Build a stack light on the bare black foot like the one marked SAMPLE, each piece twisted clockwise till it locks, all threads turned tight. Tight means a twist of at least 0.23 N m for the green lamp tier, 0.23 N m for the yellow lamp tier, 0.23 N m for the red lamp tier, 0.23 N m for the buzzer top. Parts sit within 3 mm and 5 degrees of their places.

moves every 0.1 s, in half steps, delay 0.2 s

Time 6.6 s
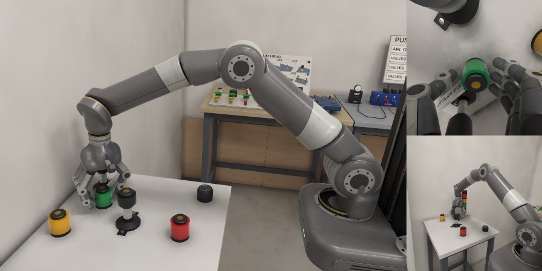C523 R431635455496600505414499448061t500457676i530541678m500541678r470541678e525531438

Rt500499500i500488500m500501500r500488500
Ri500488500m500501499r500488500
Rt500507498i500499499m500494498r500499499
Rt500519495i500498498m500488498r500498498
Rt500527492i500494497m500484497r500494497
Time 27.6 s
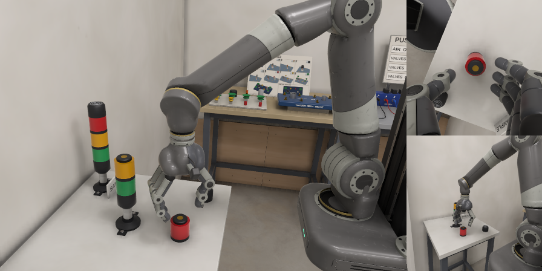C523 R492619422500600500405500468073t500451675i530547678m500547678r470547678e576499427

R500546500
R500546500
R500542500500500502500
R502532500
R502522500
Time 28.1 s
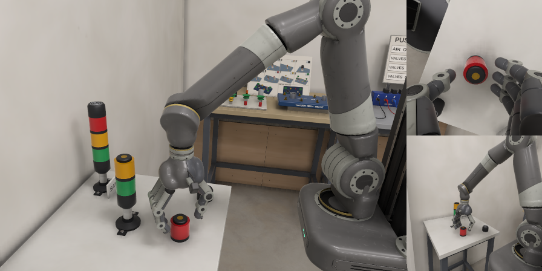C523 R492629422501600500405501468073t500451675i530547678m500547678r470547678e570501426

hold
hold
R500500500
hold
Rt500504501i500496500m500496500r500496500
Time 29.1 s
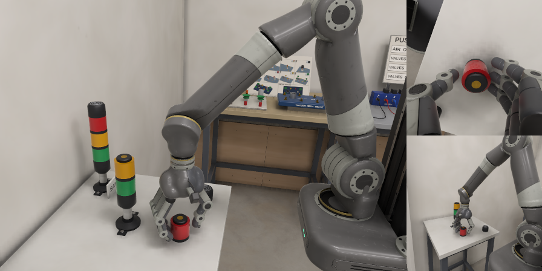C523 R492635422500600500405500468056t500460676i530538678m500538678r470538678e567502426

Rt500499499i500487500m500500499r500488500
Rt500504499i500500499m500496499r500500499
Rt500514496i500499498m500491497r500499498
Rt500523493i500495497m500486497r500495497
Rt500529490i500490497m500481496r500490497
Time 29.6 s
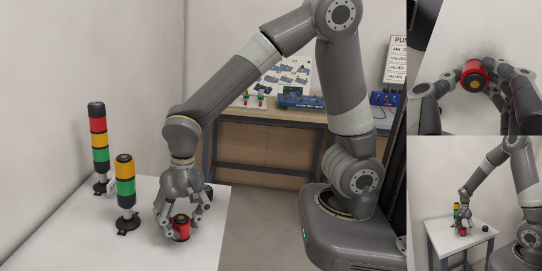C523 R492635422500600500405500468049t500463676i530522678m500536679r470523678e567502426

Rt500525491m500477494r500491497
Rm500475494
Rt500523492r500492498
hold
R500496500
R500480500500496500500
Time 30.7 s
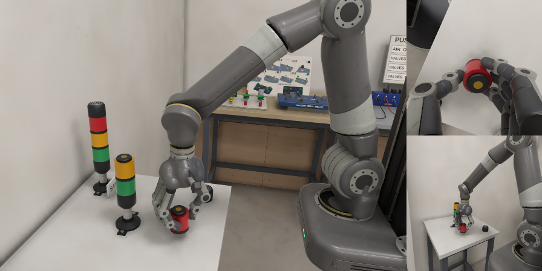C523 R491626422499600500408499461045t500470675i530520676m500538679r470521677e573500427

R469398509500468500500
R462402513498468500500
R455406516498466500500
R446410518498466500500
R438418520498468500500
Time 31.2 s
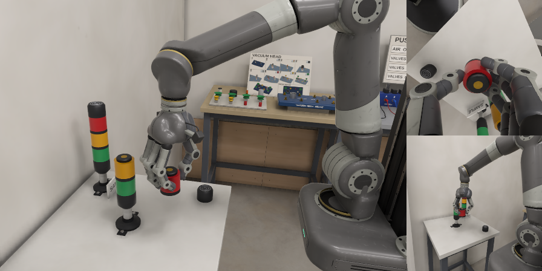C523 R484597425498600498424497435045t500470675i530520676m500538679r470521677e580498428

R428428526500468502500
R417450529500468502500
R413474529498472500500
R427496524498478500500
R448510518500484502500r500491497
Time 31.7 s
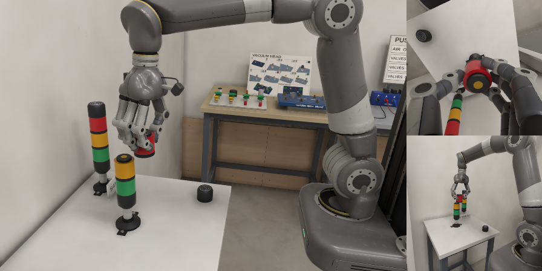C523 R466576431497600496448496415045t500470675i530520676m500538679r470521677e567502430

R475508508500490502500
R493502502
hold
hold
R500510500500502502500
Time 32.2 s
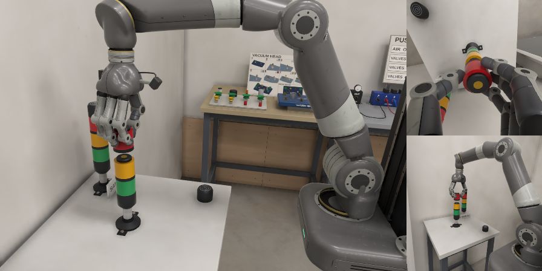C523 R455576434499600495460495408045t500470675i530520676m500538679r470521676e554507432

R500520500
R500524500
R500522500
R500520500
R500514500
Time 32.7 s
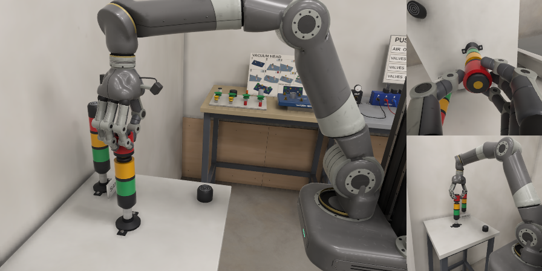C523 R455580434498600495459494409045t500470675i530520676m500538679r470521676e555507432

R500510500t500522493i500493498m500474493
R500508500
R500506500
R500504500
hold
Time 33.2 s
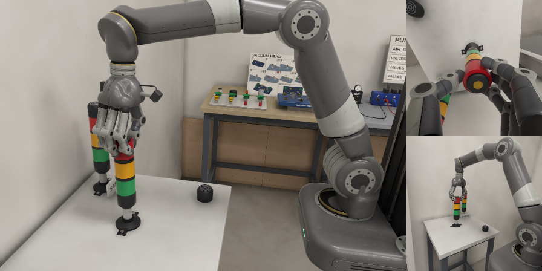C523 R454584434497600495459494409045t500470675i530520676m500538679r470521676e555507432

hold
R500504500500512500500
R500504498500526500500
R502504499500542500500
R502504499500558500500
R503504497500572500500e509496480
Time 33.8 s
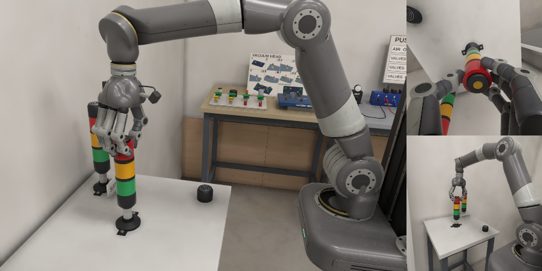C523 R455584434497600496447494415045t500470675i530520676m500538679r470521676e555507432

R501504496500582502500
R501506496500586500500
R501506496498586500500
R499504496500582500500
R499504496500578500500
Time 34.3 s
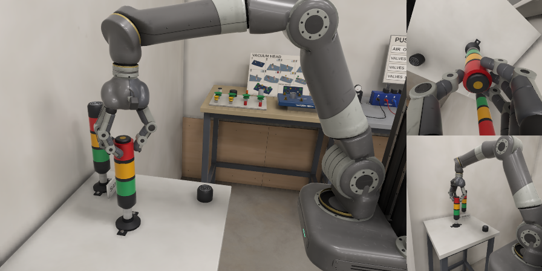C523 R455584433494600499404494472045t500470675i530520676m500538679r470521676e557506427

R499504496500566502500
R499504498500554502500
R499504498500540500500
R499504498500530500500
R498504500500520500500
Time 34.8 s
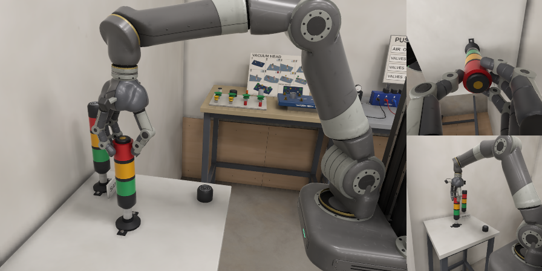C523 R455584433494600502406494534045t500470675i530519676m500538679r470521676e557506424

R498504500500512500500
R500504500500508500500
hold
Ri500495498r500490496
hold
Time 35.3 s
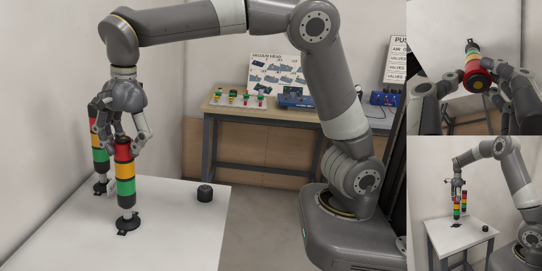C523 R455584433495600503411494545045t500470675i530519676m500538679r470521676e556506423

Rt500516495i500496498m500480495r500493497
Rt500506499i500499500m500493499r500498500
R500502500t500499500i500501500m500501500r500501500
Rt500498500i500502500m500502500r500502500
R500502500t500497500i500504500m500503500r500503500
R500500500t500496500i500505500m500504500r500504500
Rt500488500i500518502m500511499r500517501
Rt500485500i500523502m500512499r500522501
Ri500523501m500507499r500520501
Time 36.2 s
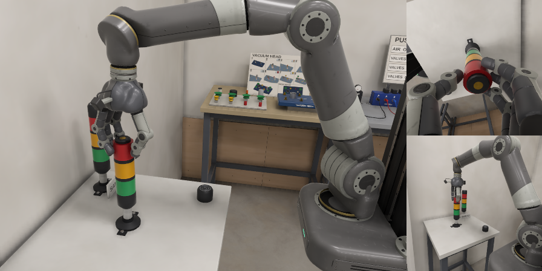C523 R455584432495600503411494546052t500466675i530522676m500542679r470525677e556506423

Ri500512500m500500499r500510500
R500496500i500505500m500495500r500503500
R500480500m500496500
R500462502
R504450507500496500500
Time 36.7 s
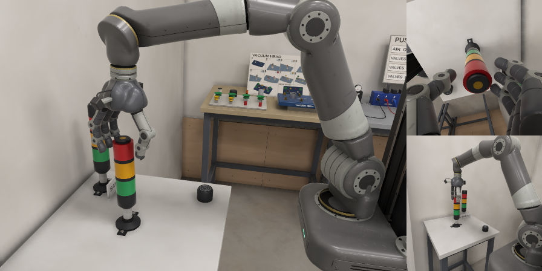C523 R455584432495600503412494546075t500452675i530547678m500550678r470547678e557506423

R510446517500490500500
R526450539500484500500
R543460562500480498500
R559484572499478498500
R565510571499476498500
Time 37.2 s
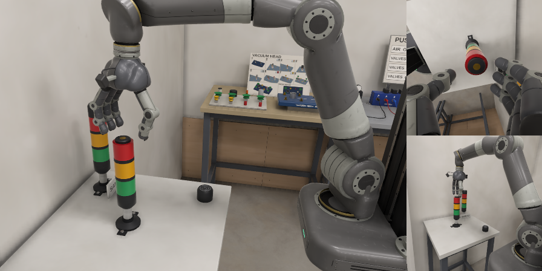C523 R458571437494600503408494540073t500451675i530547678m500548678r470547678e560505425

R568534561501476496500
R568550551501476496500
R565560544500476498500
R565566538500476498500
R562572531500476498500
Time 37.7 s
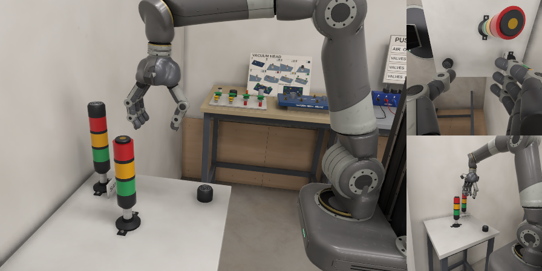C523 R475576455496600501402496517073t500451675i530547678m500548678r470547678e574500430

R558578526500478498500
R556580522501478496500
R555580519501476496500
R554582517500476498500
R552584515500478498500
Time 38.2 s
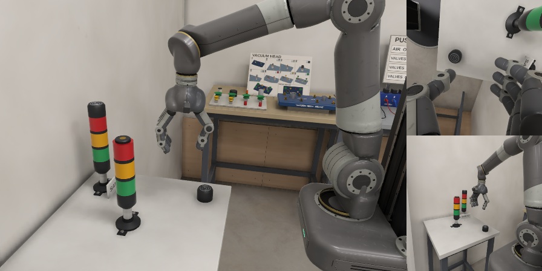C523 R492597464498600500400498495073t500451675i530547678m500548678r470547678e583498432

R549582512500478498500
R543576508500478498500
R534558506500484500500
R523538506500490500500
R512518503
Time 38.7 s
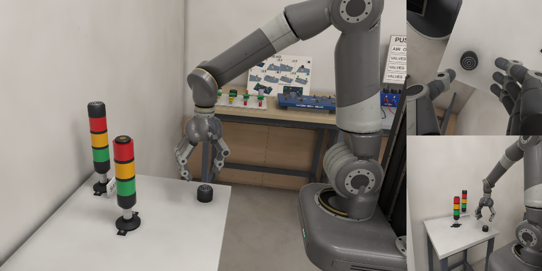C523 R506619467500600500404500472073t500451675i530547678m500548678r470547678e582498433

hold
hold
R500502500
R500516500
R500530500
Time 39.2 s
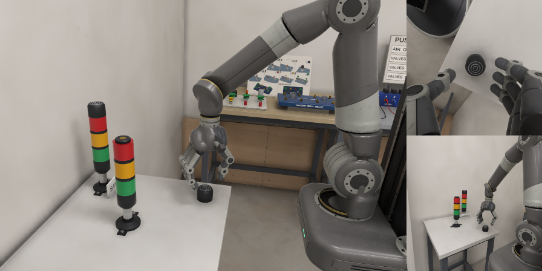C523 R509625468500600500405500468073t500451675i530547678m500548678r470547678e582498433

R500544500
R500550500
R500542500
R502528500
R502514500
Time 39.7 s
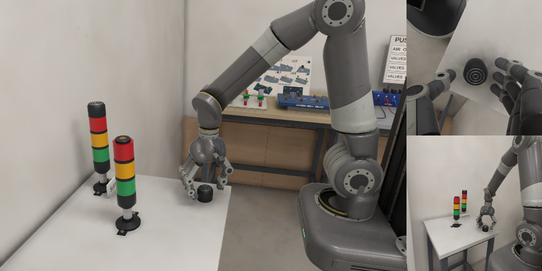C523 R509635468500600500405500468073t500451675i530547678m500548678r470547678e575499434

R500504500
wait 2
Rt500508500i500492500m500492500r500492500
Rt500512500i500488500m500488500r500488500
Rt500512500i500488500m500488500r500488500
Rt500512500i500488500m500488500r500488500
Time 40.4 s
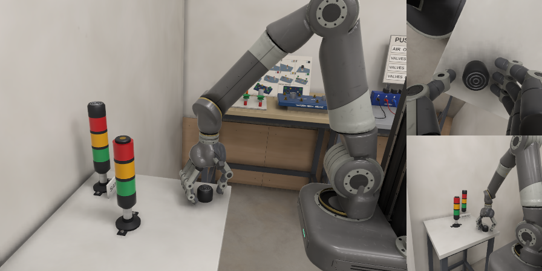C523 R509638468500600500405500468070t500453675i530546678m500546678r470545678e572500435

Rt500511500i500488500m500501500r500488500
Rt500499500i500488500r500489500
Ri500488500r500489500
Rt500504499i500499500m500496499r500499500
Rt500516496i500498498m500491498r500497498
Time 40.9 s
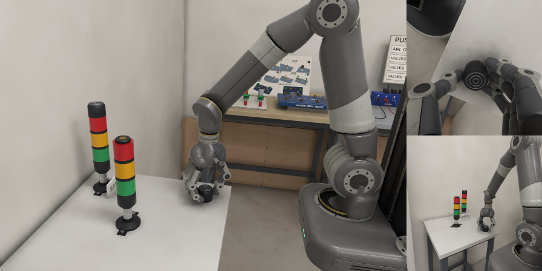C523 R509638468500600500405500468049t500466676i530526678m500539678r470526678e572500435

Rt500526492i500494496m500486497r500493496
Rt500526491i500491497m500484497r500491497
Ri500491497m500481496r500491497
Rm500480496
Rr500490497
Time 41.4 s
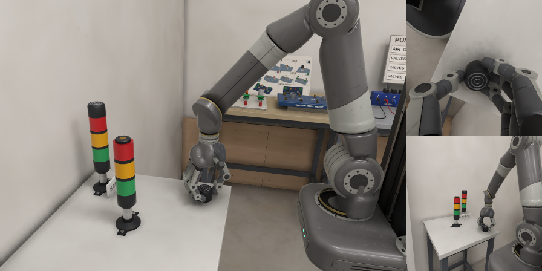C523 R509638468500600500405500468045t500470675i530521676m500539678r470522677e572500435

Ri500492498
R500488500500498500500
R498470500500496500500
R491444494500490500500
R482420488500484500500
R473406483500478500500
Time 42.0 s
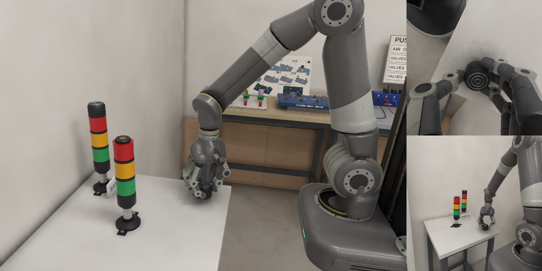C523 R509633468500600500406500466045t500470675i530521677m500539678r470522677e575500435

R468402480500476500500
R462402479500474500500
R459402476498474500500
R455404473498476500500
R451408472500476500500
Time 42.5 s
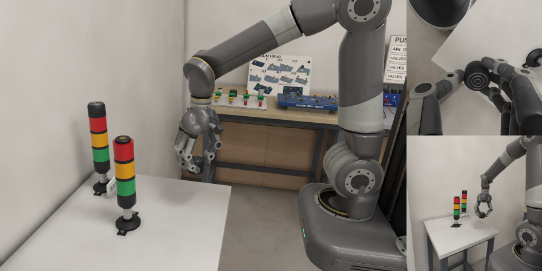C523 R500607463498600500416499446045t500470675i530521677m500539678r470522677e586497432

R448412469500474500500
R444414466498474500500
R439420463498476500500
R434426459498476501500
R426434456498474501500
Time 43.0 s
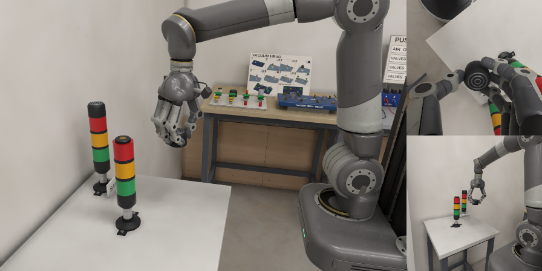C523 R486582454498600499431498428045t500470675i530521677m500539678r470522677e583497431

R421444452498474500500
R416460449500476500500
R414476448500476502500
R425492453498478501500e427530487
R442504466498484500500
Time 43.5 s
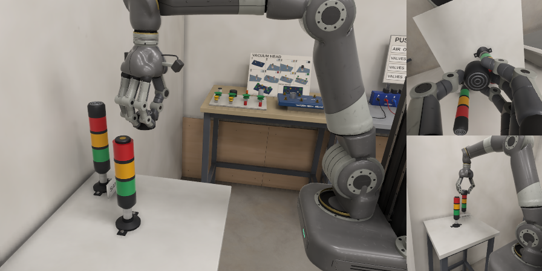C523 R465566441498600497450497413045t500470675i530521677m500539678r470522677e567502430

R464506479500490502500
R485502492
Rm500479495r500491497
hold
hold
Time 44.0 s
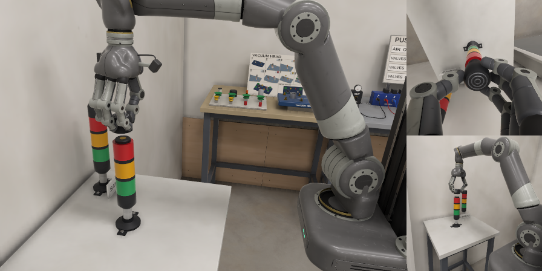C523 R455566434498600497460496408045t500470675i530521677m500539678r470522677e554508428

R500512502
R500522502499502498500
R500524502
R500522500
R502518500
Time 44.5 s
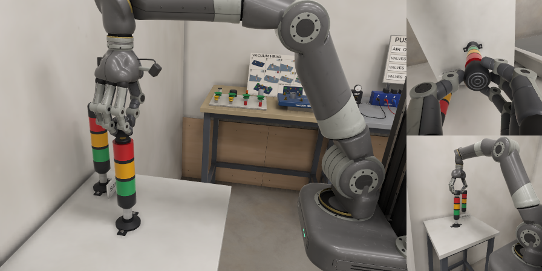C523 R454569434499600496459496409045t500470675i530521677m500539678r470522677e553508428

R500514500
R500512500
R500508500
R500504498
hold
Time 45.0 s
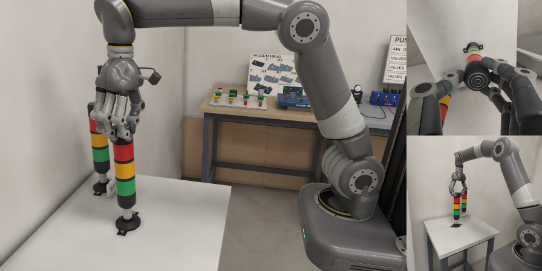C523 R455574435499600496459496409045t500471675i530521677m500539678r470522677e554508428

hold
R500504500500510500500
R500506498500524500500
R502506499500542500500
R503506497500558500500
R503506497500572500500
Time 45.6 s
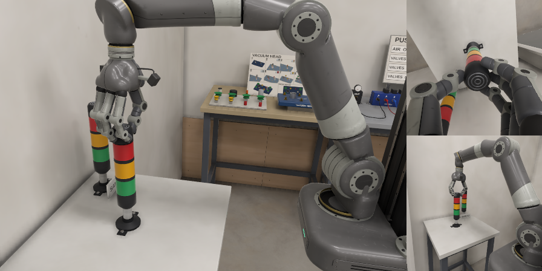C523 R455574434498600496448496415045t500471675i530521677m500539678r470522677e554507428

R503506497500582500500
R501506494498586500500
R501506494498586500500
R501506494500584500500
R499506496500578500500
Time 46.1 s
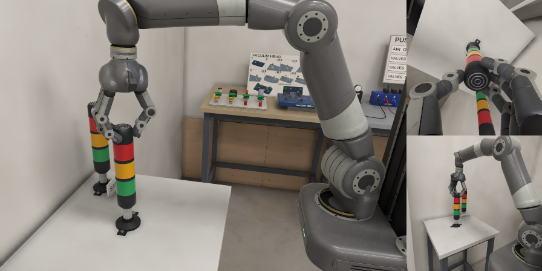C523 R455574434496600498404496472045t500471675i530521677m500539678r470522677e556506425

R499506496500566500500
R499506496500554500500
R499506498500540500500
R499506498498528500500
R499506498498520500500
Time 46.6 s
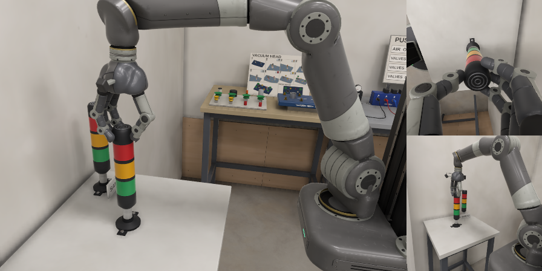C523 R455574433496600501406495534045t500471675i530520677m500539678r470522677e556506422

R500506498500514500500
hold
hold
R498504500t500516495i500495498m500483496r500493498
Rt500506498i500498499m500494499r500498499
R500502500t500499500i500501500m500501500r500501500
